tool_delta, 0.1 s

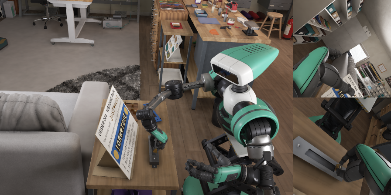R 103 964 1029, -17 98 -9, 98 18 3, 3, tips 15 34 124, 16 59 125, 6 44 68, -10 41 61, -22 40 55. L 220 652 676, -71 -11 69, 70 -1 71, 96, tips 15 12 123, 21 -106 124, 4 -106 125, -13 -107 122, -28 -104 102. Base. Camera 1029, 3 54 84, 100 -6 0

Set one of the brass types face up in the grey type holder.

R502499502500499501497t502504499i500497499m500500500r500500500l500500500 L500500500 B500500500
